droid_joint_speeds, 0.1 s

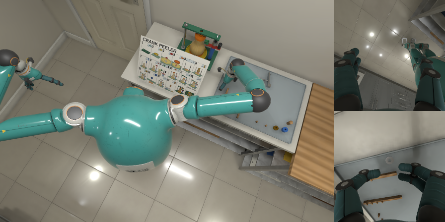R joints 69 124 -92 113 -74 57 -139, 248 -564 56, 0 0 -100, 75 -66 0, 35, tips 0 -27 129, 12 26 131, -12 25 131. L joints 104 127 -70 127 -60 103 -63, 232 430 277, 0 0 -100, 0 -100 0, 126, tips 0 75 145, 12 -74 147, -12 -74 147. Torso joints 477. Base. Camera -232 -150 1131, 30 -3 -95, -9 -100 0

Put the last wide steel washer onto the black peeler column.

[-0.07, -0.09, -0.08, -0.04, -0.04, -0.15, 0.01, 0.72, 0.000, 0.000, 0.000, 0.000, 0.000, 0.000, 0.000, 0.000, 0.000, 0.00, -0.01, 0.00, 0.00, 0.00, 0.00, 0.00, 0.00, 0.000, 0.000, 0.000, 0.000, 0.000, 0.000, 0.000, 0.000, 0.000, 0.000, 0.000, 0.000, 0.00]
